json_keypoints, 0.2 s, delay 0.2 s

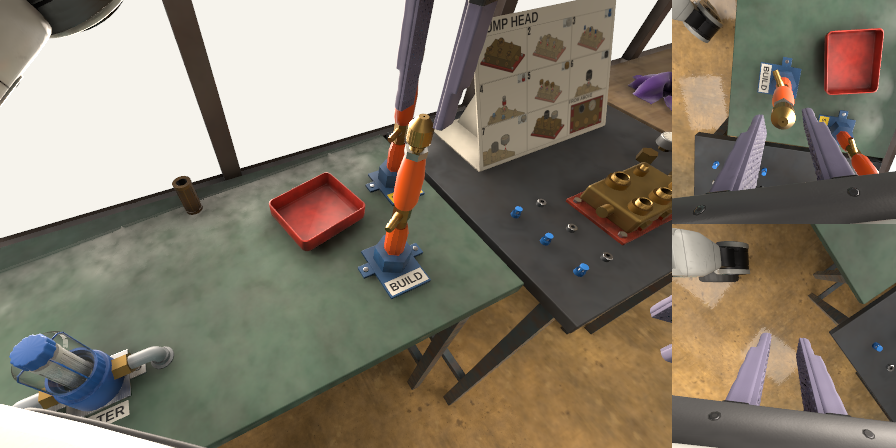R 320 -257 219, 0 0 -100, 99 -14 0, 30. L 492 -11 307, 0 0 -100, 57 82 0, 42. Base. Head 12 50. Camera 146 16 503, 63 13 -77, 21 -98 0
{"right": {"points": [320.0, -257.1, 339.2, 295.1, -254.0, 219.2, 344.7, -260.9, 219.2]}, "left": {"points": [492.7, -11.0, 427.5, 509.9, 14.9, 307.4, 474.5, -36.4, 307.5]}, "base": [0.0, 0.0, 0.000], "head": [0.209, 0.874]}

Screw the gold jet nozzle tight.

{"right": {"points": [319.7, -256.9, 339.4, 294.8, -253.8, 219.4, 344.5, -260.7, 219.4]}, "left": {"points": [460.1, 35.7, 471.5, 476.6, 62.2, 351.5, 443.2, 9.5, 351.5]}}
